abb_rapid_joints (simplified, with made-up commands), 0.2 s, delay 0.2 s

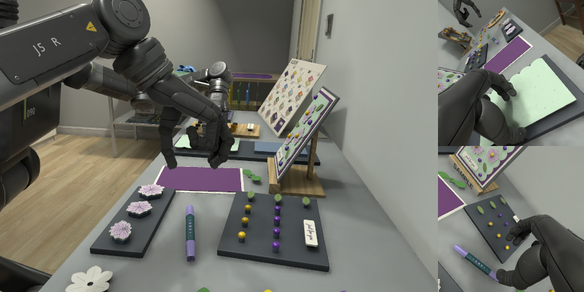R joints 87 72 -57 126 74 -82 44, 455 -277 143, -1 0 -100, 99 15 -1, 50, tips 15 14 124, 24 79 125, 6 79 125, -10 40 66, -22 39 60. L joints 66 42 -41 80 107 -94 -69, 510 202 37, -4 -19 -98, 19 96 -20, 54, tips 14 -8 125, 24 -77 126, 6 -76 126, -9 -40 66, -21 -39 59. Torso joints 181. Base. Camera 452 -743 325, 9 94 -32, 100 -8 3
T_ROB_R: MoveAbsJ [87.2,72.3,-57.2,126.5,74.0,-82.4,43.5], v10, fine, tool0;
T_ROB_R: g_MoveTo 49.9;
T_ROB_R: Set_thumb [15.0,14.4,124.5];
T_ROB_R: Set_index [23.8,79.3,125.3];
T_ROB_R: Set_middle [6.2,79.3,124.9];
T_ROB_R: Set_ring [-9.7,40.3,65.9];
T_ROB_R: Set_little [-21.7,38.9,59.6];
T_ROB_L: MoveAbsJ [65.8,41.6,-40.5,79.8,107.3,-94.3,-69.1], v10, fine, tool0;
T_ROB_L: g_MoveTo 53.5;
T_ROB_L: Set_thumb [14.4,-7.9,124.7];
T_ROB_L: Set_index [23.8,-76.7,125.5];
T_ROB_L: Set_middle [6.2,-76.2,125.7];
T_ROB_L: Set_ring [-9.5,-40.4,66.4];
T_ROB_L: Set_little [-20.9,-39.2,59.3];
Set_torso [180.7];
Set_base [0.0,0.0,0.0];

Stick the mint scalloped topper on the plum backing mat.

T_ROB_R: MoveAbsJ [87.1,72.4,-57.2,126.5,74.1,-82.3,43.5], v10, fine, tool0;
T_ROB_R: g_MoveTo 50.0;
T_ROB_R: Set_thumb [15.1,14.4,124.5];
T_ROB_R: Set_index [23.8,79.4,125.3];
T_ROB_R: Set_middle [6.1,79.0,125.5];
T_ROB_R: Set_ring [-9.7,40.3,66.0];
T_ROB_R: Set_little [-21.5,38.9,59.7];
T_ROB_L: MoveAbsJ [65.5,41.2,-40.6,80.6,107.3,-93.7,-68.6], v20, fine, tool0;
T_ROB_L: g_MoveTo 39.2;
T_ROB_L: Set_thumb [15.4,-25.4,123.7];
T_ROB_L: Set_index [23.7,-76.4,125.1];
T_ROB_L: Set_middle [6.2,-76.7,124.9];
T_ROB_L: Set_ring [-9.5,-40.4,66.6];
T_ROB_L: Set_little [-21.6,-39.1,59.0];
